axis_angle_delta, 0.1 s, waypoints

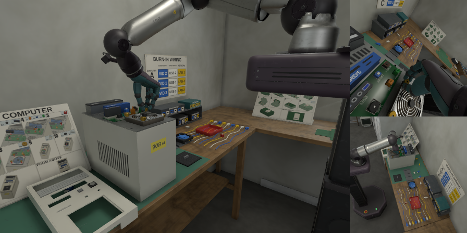R 492 170 274, 1 0 -100, 7 -100 0, 8, tips 15 34 124, 24 56 125, 6 58 125, -10 41 58, -21 40 52. Base. Camera -26 614 422, 63 -73 -26, -76 -65 0

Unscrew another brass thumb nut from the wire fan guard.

position: 0.1 -0.1 0.0; rotation: -0.01 0.01 1.00 40.0; gripper: 0.0; thumb: 0.2 1.5 -0.5; index: -0.1 -0.6 -0.2; middle: 0.0 -0.5 -0.3; ring: 0.0 0.0 0.0; little: 0.0 0.0 0.0
base: 0.0 0.0 0.0
